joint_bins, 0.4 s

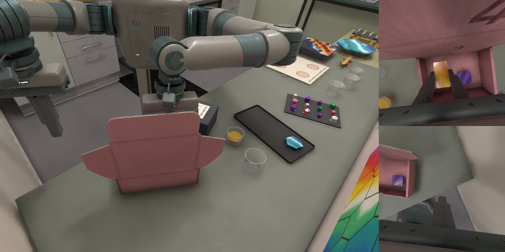R joints 108 35 -92 88 105 -99 47, 647 -207 167, 0 0 -100, 13 -99 0, 0. L joints 100 24 -89 95 -91 91 -102, 657 77 93, 18 2 -98, 12 -99 0, 37. Torso joints 559. Base. Camera 1047 75 550, -73 8 -68, 7 100 5

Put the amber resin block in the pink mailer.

128 128 128 129 128 128 128 0 114 129 121 132 113 117 133 54 128 128 128 128
